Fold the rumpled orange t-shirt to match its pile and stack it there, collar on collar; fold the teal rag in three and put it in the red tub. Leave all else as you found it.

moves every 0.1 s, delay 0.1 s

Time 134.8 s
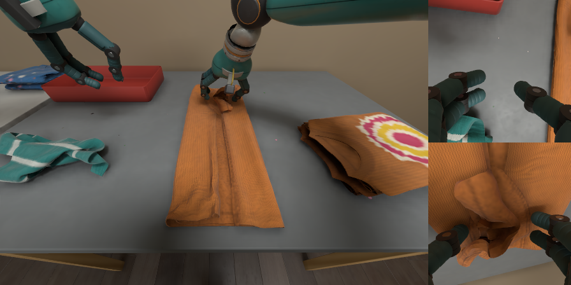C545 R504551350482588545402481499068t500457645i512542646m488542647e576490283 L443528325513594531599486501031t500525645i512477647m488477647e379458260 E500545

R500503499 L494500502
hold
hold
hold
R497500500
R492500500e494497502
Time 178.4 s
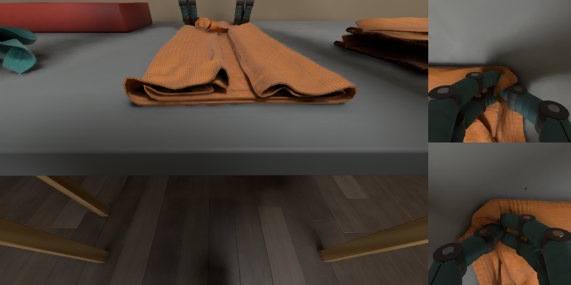C545 R516510380495600501501501400000t500496646i512509646m488507647e550455312 L484510382505600501498499600000t500505646i512493646m488495648e456454311 E500545

R500497493 L500497493499500500500
R500496490 L500496489
R500497488498499501500 L499497487498500500500
R500500487 L499500486t500468478i500523487
R500502486498500500500 L500501486498501500500
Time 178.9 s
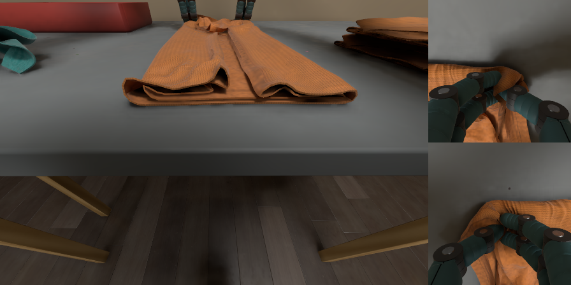C545 R517508375495600499501500400000t500496646i512509646m488507647e560455312 L484509375505600499498501600000t500505646i512494646m488496648e443457312 E500545

R501501486498500500500 L500501486498501500500
R500500488498500500500 L500501488498500500500
R500501491498500500500e508497499 L500501491498500500500
R500501495e505498499 L500501495
Re502500499
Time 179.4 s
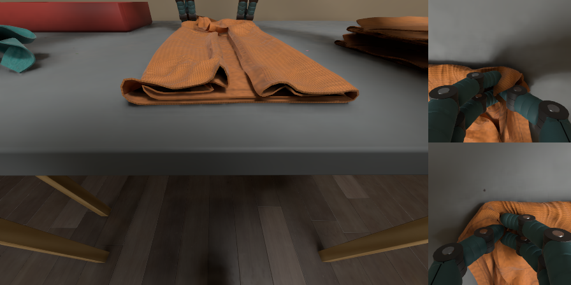C545 R517508369495600497501497400000t500496646i512509646m488507647e565455312 L484509370505600496499504600000t500505646i512494646m488496648e438458312 E500545

hold
hold
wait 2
R500499501t500528480i500479489m500477487 L500499501t500473481i500519489m500524486
R500499502t500507492i500495496m500495495 L500498502t500492492i500503496m500505494
R500498503t500482499i500514500m500515499 L500498503t500517500i500483501m500483499
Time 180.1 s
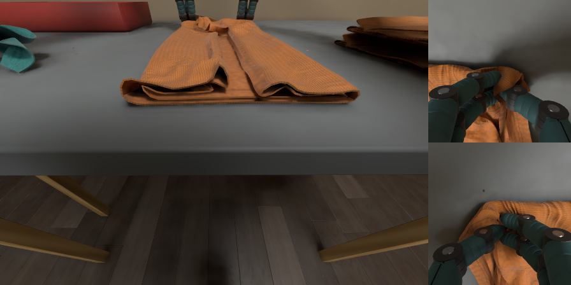C545 R517508369495600496501497400000t500496645i512509646m488507647e565455312 L484509370505600496499504600000t500505645i512494645m488496647e438458312 E500545

R500498503t500473500i500521501m500523500 L500498503t500526501i500476502m500474500
R500497503t500471501i500524501m500526501 L500497503t500529502i500474502m500472501
R500497502t500484501i500513501m500514501 L500497502t500516500i500486500m500484500
R500498502t500495500i500505500m500505500 L500498502t500505500i500495500m500494500
R500498503 L500498503t500499500
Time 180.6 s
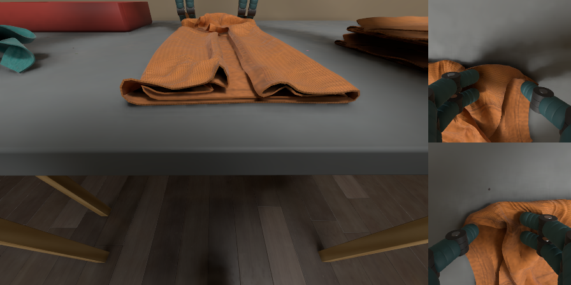C545 R517507371495600497501497400046t500468645i512530647m488531647e564455312 L484508372505600496499504600046t500533645i512469646m488469646e440457312 E500545

R500498503i500499500 L501498503t500497500i500502500m500502500
R500498502t500501500 L500498503t500493499i500506499m500506499
R500498502 L500498503t500499500i500501500m500501500
R500498503 L500498502t500501500i500499500m500499500
L500499501
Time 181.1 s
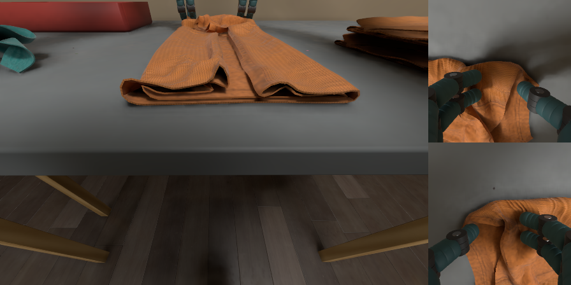C545 R517506372495600496501497400045t500469645i512530647m488531646e562454312 L484506373505600496499504600039t500528645i512472646m488472646e442456312 E500545

L500499501t500502500
hold
hold
hold
R500500502t500494500i500506500m500505500 L500500502t500506500i500494500m500494500
R499499505499500500500 L500500504
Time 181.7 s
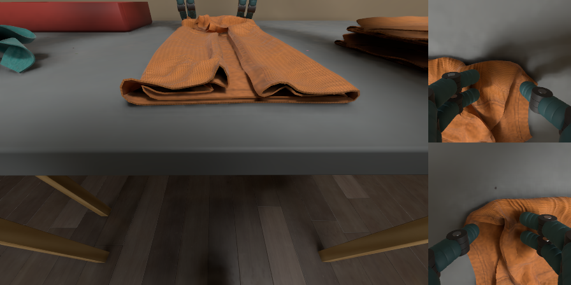C545 R517506373495600497501497400046t500468645i512530647m488531646e561453312 L484506374505600496499504600045t500532645i512469646m488469646e443455312 E500545

R499499508m500505500 L500500506499500499500
R498500509499500500500i500503500 L499501508
R499501508498500500500 L500500508499500500500
R499500506 L500500506499500500500
R500500505499499500500 L500500503499500500500
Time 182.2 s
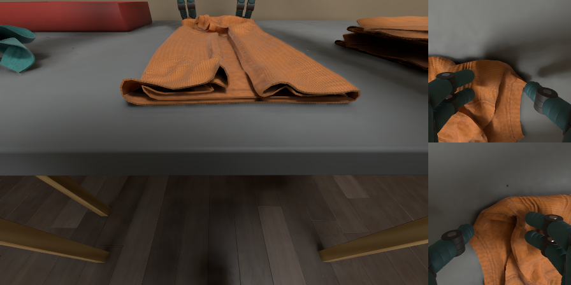C545 R516505377495600494501494400056t500463645i512536647m488536646e551452312 L484506377506600494499506600055t500537645i512465646m488465646e451453311 E500545

R500501503 L500501502
R499502501500500500500 L500503501e518497496
R500505501e491501498 L500505501e514499497
R501509501 L500507501e501504500
R500510501500500500500 L499509501e488508503
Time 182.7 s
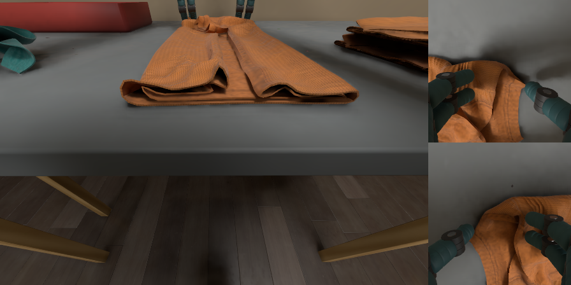C545 R516507378494600493502493400056t500463645i512536647m488536646e541452310 L484508378506600494499506600055t500537645i512465646m488465646e462451309 E500545

R500509500 L499509500e489508503
R500506500 L500506500e496503501
Le499501501
hold
R500502500 Li500499500
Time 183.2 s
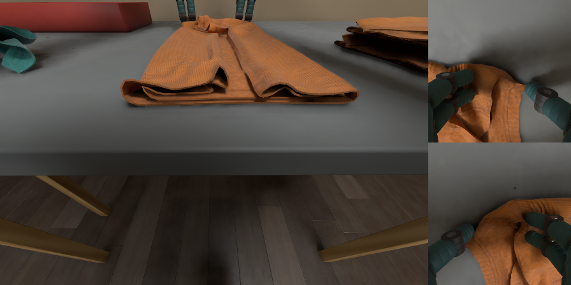C545 R516510378494600493502493400056t500463645i512536647m488536646e542453311 L483511378505600494499506600055t500537645i512465646m488465646e458454310 E500545

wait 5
Lt500501500
Lt500501501i500499501
hold
hold
hold
R500502499t500505500i500495500m500495500 Lt500495500i500505500m500505500
R500502498 L500502499
R500502497i500495500m500495500 L501502498t500495499i500506499
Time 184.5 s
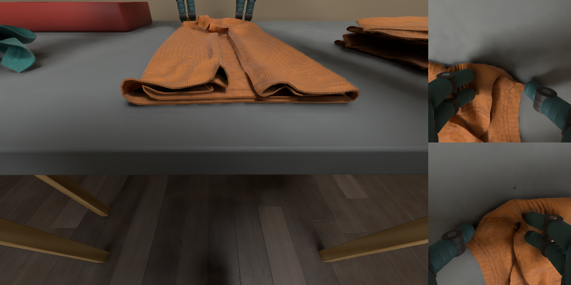C545 R516510378495600493502493400053t500464645i512535647m488534646e543454311 L483511378505600494499506600052t500535646i512465647m488466646e458454310 E500545

R500502497t500505500i500495500m500495500 L500501497t500494499i500506499m500505500
R501502497t500505500i500495500m500495500 L500501497i500506500m500505500
R500502497t500505500i500495500m500495500 L499501497t500495500i500505500m500505500
R500502498t500505500i500495500m500495500 Lt500496500i500505500m500505500
R500502498t500505500i500495500m500495500 L500501498t500496500i500505500m500505500
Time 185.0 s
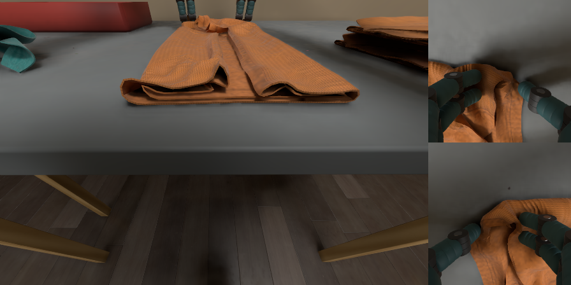C545 R516510376495600493502493400039t500472645i512528647m488527646e550455312 L483511376506600494499506600037t500528645i512473647m488474646e451456311 E500545

R500502498t500505500i500495500m500495500 L500501498t500496500i500505500m500505500e492498501
R500502497t500505500i500495500m500495500 L500501498t500496500i500505500m500505500
Rt500505500i500495500m500495500 L500501498t500496500i500505500m500505500
R501502498t500505500i500495500m500495500 L500501498t500496500i500505500m500505500
R500502498t500505500m500495500 L500501498t500496500i500504500m500505500
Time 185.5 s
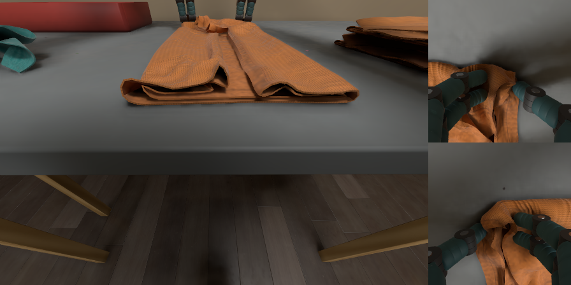C545 R516510375495600493502493400027t500478645i512523646m488522647e552455312 L484511375506600494499506600026t500523645i512479646m488480646e448455312 E500545

R500502498t500505500i500496500m500495500 L500501498t500496500i500505500m500505500
R500502498t500505500i500496500m500495500 L500501498t500496500m500505500
R500502498t500505500i500496500m500495500 L500501498t500496500i500504500m500505500
R500502498t500505500i500496501m500495500 L500501498t500496500i500504500m500505500
R500502498t500505500i500496501m500495500 L500501498t500496500i500504500m500505500
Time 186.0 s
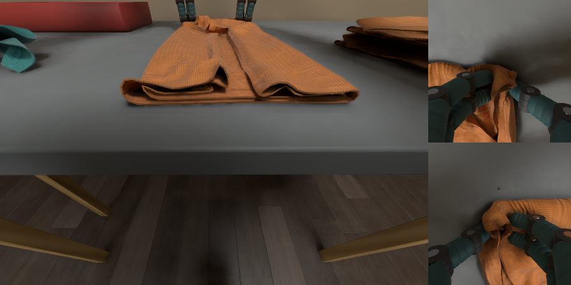C545 R516510373495600493502493400014t500485646i512517646m488515647e556456312 L484511373506600494499506600014t500517645i512485646m488486647e444456312 E500545

R500502498t500506500i500496501m500495500 L500501498t500496500i500504500m500506500
R501502498t500506500i500495500m500494500 L500501498t500495500i500504500m500506500
Rt500507500i500494500m500494500 Lt500495500i500504500m500506499
Rt500507499i500494500m500494500 Lt500495500i500504500m500507499
R500503500t500503498i500494499m500493499 Lt500494499i500504500m500507499
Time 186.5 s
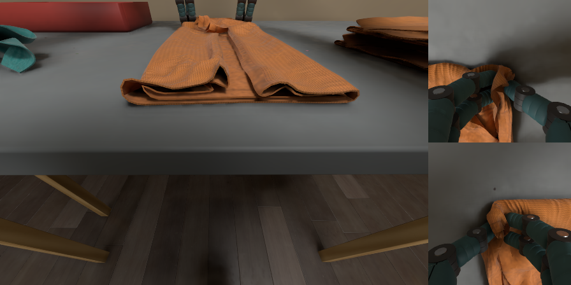C545 R516509373494600493502493400005t500489647i512513648m488511648e558456312 L484510372506600494499506600004t500512646i512490646m488492647e442456312 E500545

Rt500502498i500493499m500492499 Lt500494499i500505500
Ri500498499m500491498 Lt500498499i500505500m500507499
Rt500509497i500494498m500493497 Li500506500m500502499
Rt500522489i500485493m500484492 Li500507499
Rt500532481i500477488m500476486 Li500507499
